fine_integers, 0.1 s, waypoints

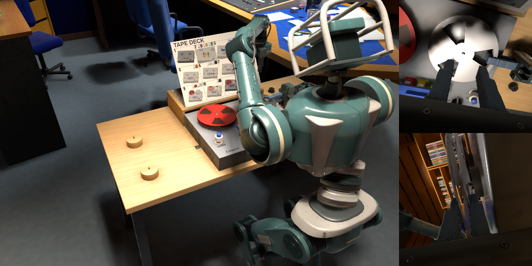R 471 -143 98, 0 100 1, -1 1 -100, 12. L 503 -67 252, 0 0 -100, -1 -100 0, 32. Base. Camera -546 699 838, 74 -34 -59, -43 -90 -2
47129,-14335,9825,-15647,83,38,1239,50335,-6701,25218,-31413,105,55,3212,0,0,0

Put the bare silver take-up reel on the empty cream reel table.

47019,-14144,9756,-15835,109,17,30,50312,-6692,25252,-31497,63,15,3212,64,61,-1
